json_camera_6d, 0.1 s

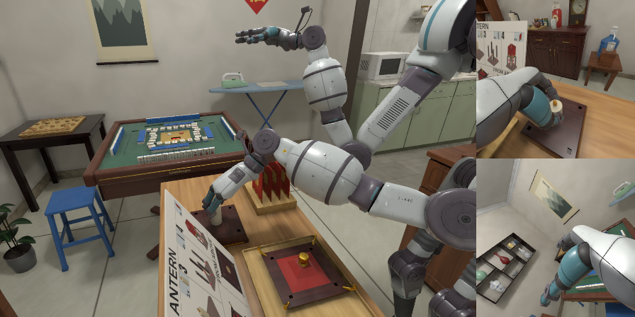R 26 -450 946, -96 23 -17, -27 -50 82, 119, tips 21 -14 152, 30 130 154, 6 130 155. L -70 145 792, -35 69 63, 58 -37 72, 30, tips 22 -33 153, 30 -84 155, 5 -83 154. Camera 576, -3 -90 -44
{"right": {"position": [0.026, -0.450, 0.946], "rotation": [-0.099, -0.834, -0.543, -0.266, -0.504, 0.822], "gripper": 0.119, "thumb": [0.021, -0.014, 0.152], "index": [0.030, 0.130, 0.154], "middle": [0.006, 0.130, 0.155]}, "left": {"position": [-0.070, 0.145, 0.792], "rotation": [-0.733, -0.624, 0.273, 0.583, -0.368, 0.724], "gripper": 0.030, "thumb": [0.022, -0.033, 0.153], "index": [0.030, -0.084, 0.155], "middle": [0.005, -0.083, 0.154]}}

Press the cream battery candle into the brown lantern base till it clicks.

{"right": {"position": [0.026, -0.449, 0.946], "rotation": [-0.100, -0.834, -0.543, -0.265, -0.504, 0.822], "gripper": 0.119, "thumb": [0.021, -0.014, 0.152], "index": [0.030, 0.130, 0.154], "middle": [0.006, 0.130, 0.155]}, "left": {"position": [-0.069, 0.145, 0.792], "rotation": [-0.733, -0.623, 0.273, 0.584, -0.370, 0.723], "gripper": 0.032, "thumb": [0.022, -0.031, 0.153], "index": [0.030, -0.085, 0.154], "middle": [0.005, -0.085, 0.154]}}
